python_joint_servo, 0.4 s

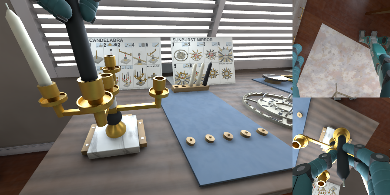R joints 107 52 -62 120 107 -97 2, 347 -68 305, 2 0 -100, -2 100 0, 7, tips 0 -13 146, 12 11 147, -12 12 147. L joints 88 137 -54 120 -55 102 -77, 221 468 396, 0 0 -100, 0 -100 0, 126, tips 0 75 145, 12 -74 147, -12 -74 147. Torso joints 464. Base. Head -34 30. Camera 182 -50 276, 72 -48 -50, -56 -83 0
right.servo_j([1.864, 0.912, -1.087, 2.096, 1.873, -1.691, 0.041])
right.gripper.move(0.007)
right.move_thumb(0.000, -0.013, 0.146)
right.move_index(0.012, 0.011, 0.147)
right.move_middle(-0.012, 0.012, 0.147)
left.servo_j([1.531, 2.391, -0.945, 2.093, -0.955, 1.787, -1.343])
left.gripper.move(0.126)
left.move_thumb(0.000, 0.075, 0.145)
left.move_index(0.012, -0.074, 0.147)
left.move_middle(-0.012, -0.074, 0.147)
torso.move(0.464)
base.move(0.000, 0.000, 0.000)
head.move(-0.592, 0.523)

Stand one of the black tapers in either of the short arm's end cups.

right.servo_j([1.863, 0.912, -1.088, 2.098, 1.871, -1.690, 0.043])
right.gripper.move(0.024)
right.move_thumb(0.000, -0.023, 0.146)
right.move_index(0.012, 0.021, 0.147)
right.move_middle(-0.012, 0.023, 0.147)
